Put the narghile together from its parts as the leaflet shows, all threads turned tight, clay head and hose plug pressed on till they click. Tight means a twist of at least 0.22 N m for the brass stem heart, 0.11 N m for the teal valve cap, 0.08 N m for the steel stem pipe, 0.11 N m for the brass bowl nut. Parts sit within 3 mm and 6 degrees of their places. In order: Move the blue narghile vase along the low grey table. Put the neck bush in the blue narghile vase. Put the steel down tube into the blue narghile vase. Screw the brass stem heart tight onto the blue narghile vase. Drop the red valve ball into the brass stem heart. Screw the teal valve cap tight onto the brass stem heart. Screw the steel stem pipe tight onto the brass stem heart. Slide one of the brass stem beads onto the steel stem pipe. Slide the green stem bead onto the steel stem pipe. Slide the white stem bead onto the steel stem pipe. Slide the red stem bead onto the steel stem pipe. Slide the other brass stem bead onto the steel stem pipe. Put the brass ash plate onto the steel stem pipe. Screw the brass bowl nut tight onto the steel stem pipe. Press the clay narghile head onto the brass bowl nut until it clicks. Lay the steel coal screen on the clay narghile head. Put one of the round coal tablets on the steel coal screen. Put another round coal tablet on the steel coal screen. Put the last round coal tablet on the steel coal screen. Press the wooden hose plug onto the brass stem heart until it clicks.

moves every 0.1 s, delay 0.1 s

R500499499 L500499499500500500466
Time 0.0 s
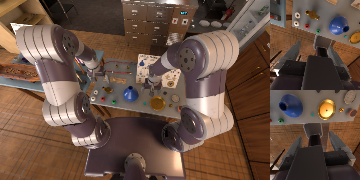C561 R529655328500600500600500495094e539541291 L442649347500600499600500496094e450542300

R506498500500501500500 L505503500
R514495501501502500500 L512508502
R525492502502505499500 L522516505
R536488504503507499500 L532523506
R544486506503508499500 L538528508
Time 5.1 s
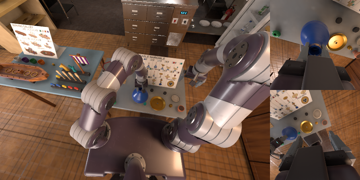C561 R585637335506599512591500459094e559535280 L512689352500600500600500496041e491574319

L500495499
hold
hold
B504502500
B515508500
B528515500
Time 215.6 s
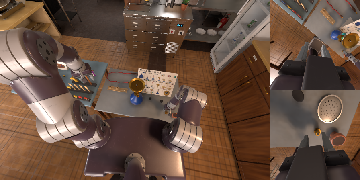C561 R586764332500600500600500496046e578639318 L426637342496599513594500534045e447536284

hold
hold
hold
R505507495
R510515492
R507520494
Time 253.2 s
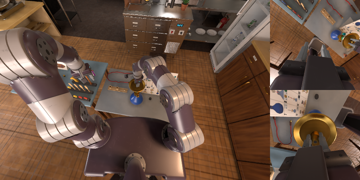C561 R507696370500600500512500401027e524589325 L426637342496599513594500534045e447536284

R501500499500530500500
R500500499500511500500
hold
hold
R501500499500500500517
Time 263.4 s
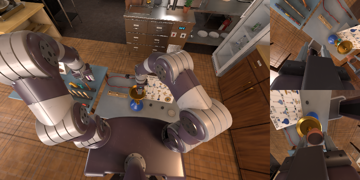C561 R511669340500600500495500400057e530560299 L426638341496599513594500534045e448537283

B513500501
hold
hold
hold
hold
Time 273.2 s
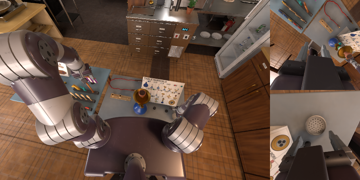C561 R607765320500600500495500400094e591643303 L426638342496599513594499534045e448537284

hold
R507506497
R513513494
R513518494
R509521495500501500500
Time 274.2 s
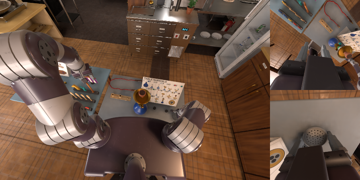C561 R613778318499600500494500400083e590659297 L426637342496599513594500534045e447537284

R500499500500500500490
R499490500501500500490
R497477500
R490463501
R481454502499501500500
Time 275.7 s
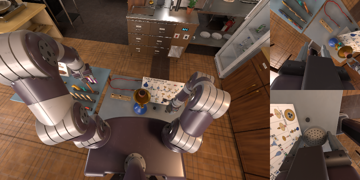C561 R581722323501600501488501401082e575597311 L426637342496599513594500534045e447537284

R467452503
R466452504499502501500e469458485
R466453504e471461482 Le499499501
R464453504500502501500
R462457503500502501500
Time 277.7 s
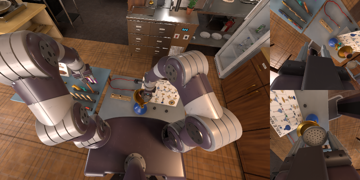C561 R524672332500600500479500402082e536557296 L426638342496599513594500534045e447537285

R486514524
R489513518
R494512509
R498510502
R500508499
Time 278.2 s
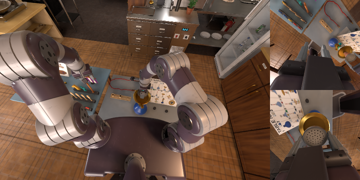C561 R518680341500600499479499402082e532566304 L426638342496599513594500534045e447537284

R501505499
hold
hold
R501502499500500500511
hold
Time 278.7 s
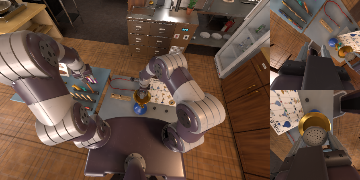C561 R518682342500600500479500402082e531567306 L426638342496599513594500534045e447537285

hold
hold
R501497498
R501487498
R504478499500498500460
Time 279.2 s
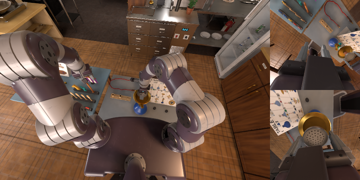C561 R518682342500600500479500402093e531567306 L426638342496599513594500534045e447537284

R516482500500488500460
R530492500500478500474
R541507500500475500500
R546518501500472499500
R546522501500464499500
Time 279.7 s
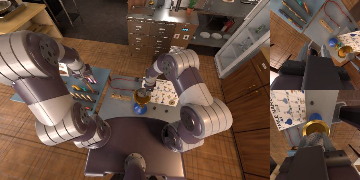C561 R529677342499600500506500400050e538563304 L426638342496599513594499534045e447537284

R544521500500457499500
R543520500500456499500e524515509
R542520499501460500500e524517507 Le501502498
R534516499501470500500
R523510499501481499500
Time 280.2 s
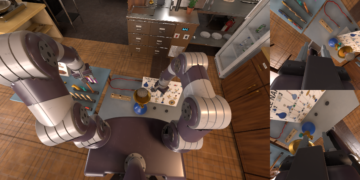C561 R552688342499600500572501431050e551570309 L426637342496599513594500534045e447537283

R512506499500490498500
hold
hold
hold
L500500498
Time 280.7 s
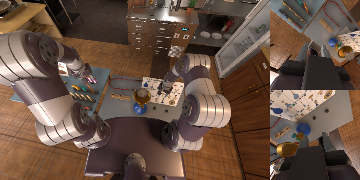C561 R559691342500600500584500445050e555572311 L426637342496599513594500534045e447537284

R500504499e500506500 L501504498e500504501
R500513499e500514500 L501512499e500512501
R500520499e501520500 L500519500e500519501
R501521500e501522500 L500522500e500521501
R501519499e501520500 L500520499e500520500
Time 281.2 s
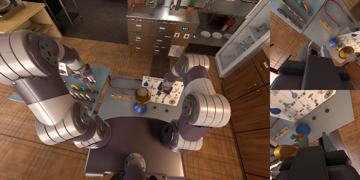C561 R558692342500600500584500445050e554573311 L426638342496599513594500534045e447537284

R500515498e500516499 L500514498e501518498
L500505498
hold
hold
hold
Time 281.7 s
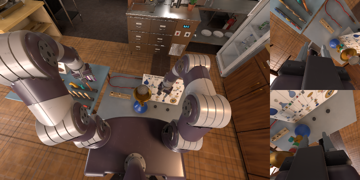C561 R558691342500600500584500445050e554572311 L426637342496599513594500534045e447537284

hold
R503508504
R506519509
R509531513
R510540516
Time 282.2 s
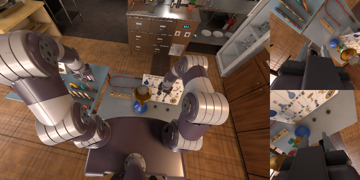C561 R560697346500600500584500445050e556580316 L426638342496599513594500534045e447537284

R509547515
R506551512
R501553506
R496552501
R491552495
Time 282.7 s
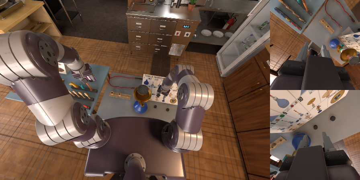C561 R563721352500600499584499445050e558601323 L426638342496599513594500534045e447537283

R488552489
R485547486
R484539485
R487528487
R492518490501500501500
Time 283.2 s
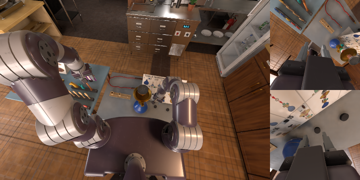C561 R557748347500600499584499445050e554625324 L426638342496599513594500534045e447537284

R496509494
hold
hold
hold
R505507499
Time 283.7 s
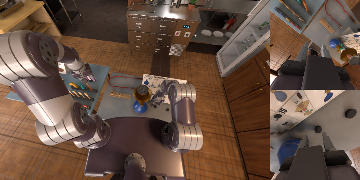C561 R554753345500600500584500445050e553630323 L426638342496599513594500534045e447537284

R509514498
R509519498
R507521498
R504520498
R501516499501500499460
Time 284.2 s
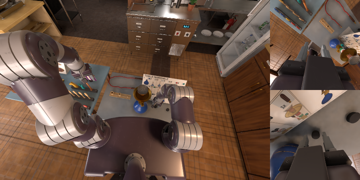C561 R558762345499600499584500445050e555638321 L426638342496599513594500534045e447537284

R500509499501500499460
R500501499501499500460
R500499500501500500490
R500497500500500500490
R500488499500500500490
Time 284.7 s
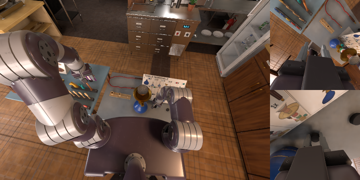C561 R558765345500600500584500445030e555643320 L426638342496599513594500534045e447537284

R500476498
R499462492500503500500
R498452486499505500500
R497448480499507500500
R496447477499508501500
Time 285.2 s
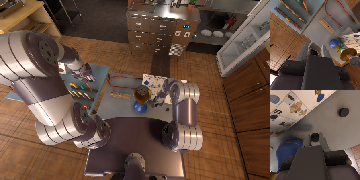C561 R557747341500600501581501441030e555626322 L426638342496599513594500534045e447537284

R496447476498508501500e498447490 Le500501501
R496447477498509500500
R496447476499509500500
R496448476499508500500
R496448476499508500500e496450474 Le500501500
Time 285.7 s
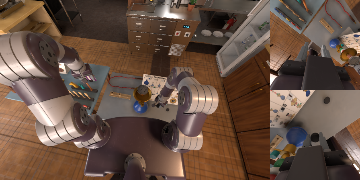C561 R555718328500600502570501429030e554596317 L426638342496599513594500534045e447537284

R496447476498509500500e496451468 Le500502500
R496447476498509500500
R496446477499509500500
R494447480499509501500e495452468 Le500501500
R490445484498510501500
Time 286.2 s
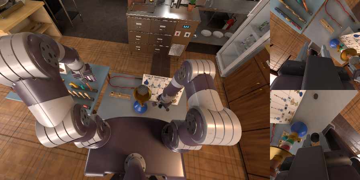C561 R553690317500600502558501418030e551568300 L426638342496599513594500534045e447538284

R485446492498511500500
R480448501499512500500
R474455514499513501500
R469463525498514501500
R466473535499513501500
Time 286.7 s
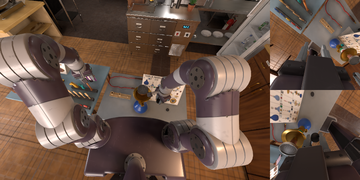C561 R542663319500600501538501407029e547548283 L426638342496599513594500534045e447538284

R466483542500511501500
R468491542500509501500
R472496538500508501500
R480499528501506501500
R487499518
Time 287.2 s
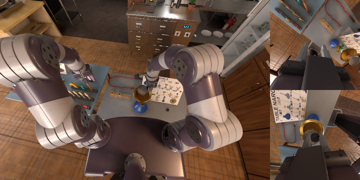C561 R526657339500600499520499402029e540549292 L426639342496599513594500534045e448538283

R494499508501501501500
R499499501
hold
hold
hold
hold
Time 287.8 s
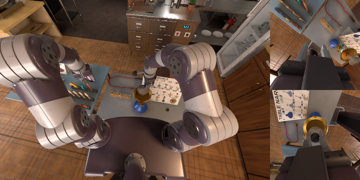C561 R524657343499600500519500402029e538551295 L426638342496599513594500534045e447538284

R500507499
R499515498
R499518499
R500516499
R500513499
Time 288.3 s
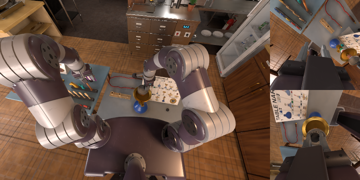C561 R523663343500600500519500402029e537554298 L426638342496599513594500534045e447538284

R500509498
R501504498
hold
hold
hold
R500501500
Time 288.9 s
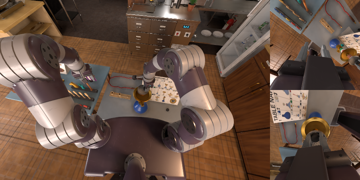C561 R523667343499600500519500402029e536556300 L426638342496599513594500534045e447538284

R500502499500500500510
hold
hold
hold
R501498499
R501488499
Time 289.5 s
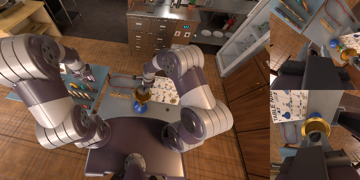C561 R523667343500600500519500402040e536557301 L426638342496599513594500534045e447538284

R504480499500500500510
R520487497
R537500495
R547513494
R551522494
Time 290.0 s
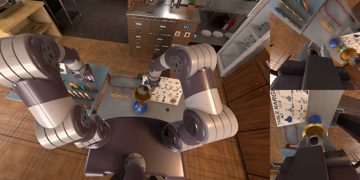C561 R534663342499600500519500402049e541553298 L426638342496599513594499534045e448538284

R550527495
R548529495
R544534494
R541539494
R536544494
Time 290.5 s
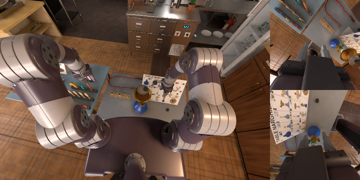C561 R559680339499600500519500402049e553561305 L426638342496599513594500534045e447538284

R532546495
R527549496501499499500
R523551496
R520552496
R518553496
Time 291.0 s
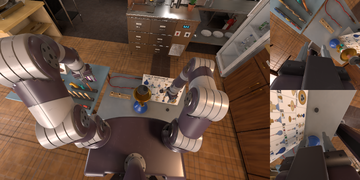C561 R574706337499600499519500402049e566581315 L426638342496599513594500534045e447538284

R515553497
R513555497
R512554497501499499500
R511554497
R510549497
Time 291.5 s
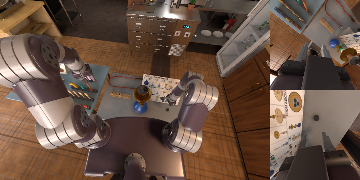C561 R581736336499600499520499402049e574609320 L426638342496599513594500534045e447538283

R509541497
R506530498
R504519498
R502508499501500499500
R500502499
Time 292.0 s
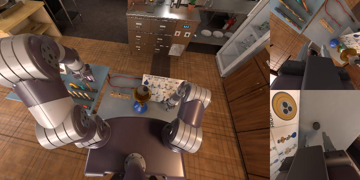C561 R585753336499600499520500402049e576629318 L426638342496599513594500534045e447538283

hold
hold
R507506498
R513513496
R513519496
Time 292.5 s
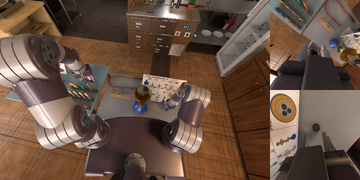C561 R587755335500600500520500402049e577631318 L426638342496599513594500534045e447538283

R510521497
R506521497
R502517499501500499460
R499509499501500499460
R499502499500500500468
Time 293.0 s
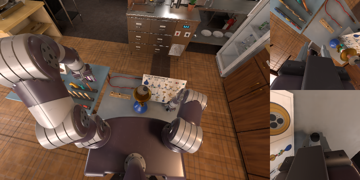C561 R591766335500600500520500402030e579643314 L426638342496599513594500534045e447538283

hold
R499499499
R499490499
R499477500501499500500
R494463500500494500500
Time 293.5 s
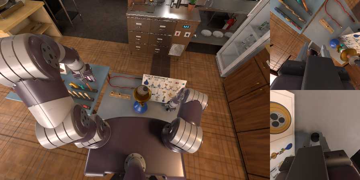C561 R590763335500600500521500402029e579641314 L426638342496599513594500534045e447538283

R489454500499488500500
R485449501499483500500
R482447502499480501500
R481446502499479501500e485448501 Le500501500
R481447502499478500500
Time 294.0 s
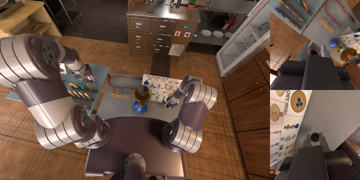C561 R584737336500600501546501411029e576616319 L426638342496599513594500534045e447538283

R481447502499478500500
R481446502499478501500
R481448501499479501500
R481447502499479501500
R481448502499479500500
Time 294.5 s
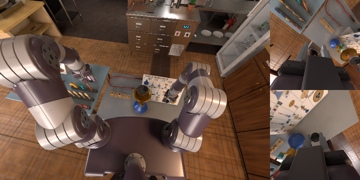C561 R574709337501600501577500437029e567588316 L426639342496599513594500534045e447538283

R481447502499478500500
R480447502499478501500
R479447502499478501500
R477448502499477500500
R473451503499476500500
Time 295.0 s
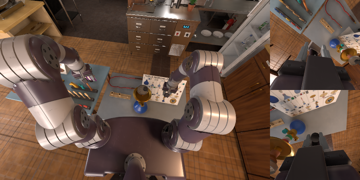C561 R563681339501600501596500473029e558565306 L426639342496599513594500534045e447538284

R468454504499474501500
R463458504499472501500
R457464504499472501500
R453472505499472501500
R449481506499473500500
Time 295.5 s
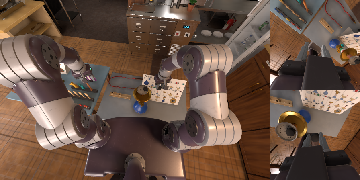C561 R543659342501600501597499523029e547551295 L426639342496599513594500534045e447538284

R447489506499475501500
R448497506500477501500
R454503505500481501500
R466504503500486501500
R479503502500491502500
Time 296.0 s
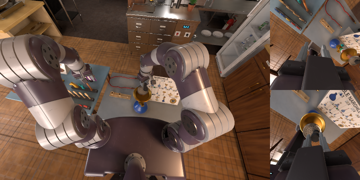C561 R517656345501600500580499560029e535552297 L426639342496599513594500534045e448538283

R490501500501495501500
R497500499
hold
hold
hold
hold
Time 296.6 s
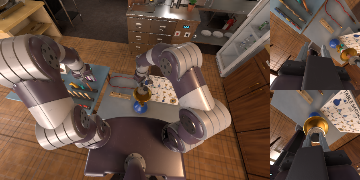C561 R513657346500600500576499565029e532554299 L426639342496599513594500534045e448538284

hold
R502499498
hold
hold
hold
R501507499
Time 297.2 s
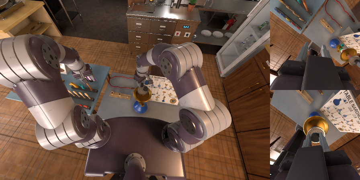C561 R513657346500600500576499565029e532553298 L426639342496599513594500534045e448538284

R501514499
R501516499
R501515499
R501512499
R501508499
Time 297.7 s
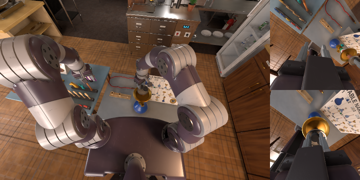C561 R514664346501600500576499565029e531557301 L426639342496599513594500534045e448538283

R501504498
hold
hold
R500499499
hold
R500500499
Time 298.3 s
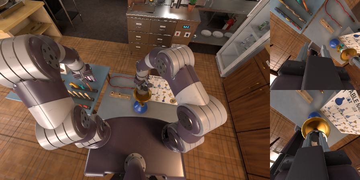C561 R513666346500600500576499565029e531558302 L426639342496599513594500534045e448538284

R500501499500500501510
R500501499
R501500499500500500500
hold
R500497499
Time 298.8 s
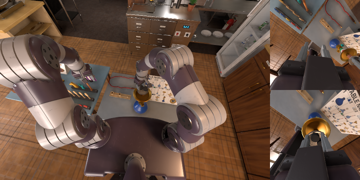C561 R513667346500600500576500565039e531559303 L426639342496599513594500534045e448538283

R500488499
R500480501500498500500
R499479507501486499500
R497484513503473498500
R496491518504463497500
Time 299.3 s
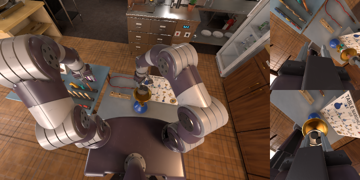C561 R513659349501600502566498575039e531556301 L426639342496599513594500534045e448538284

R495497521504457496500
R495502522504455495500
R495505521504455494500
R496509518504455493500
R496512516504454492500
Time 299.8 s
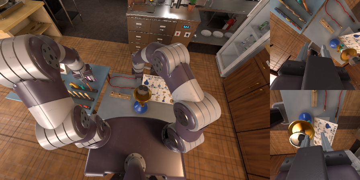C561 R510660361505599510490490599039e528559305 L426639342496599513594500534045e448538283

R497513513504455491500
R498514511503456491500
R499515509502460491500
R499515507502464491500
R499511504502474493500
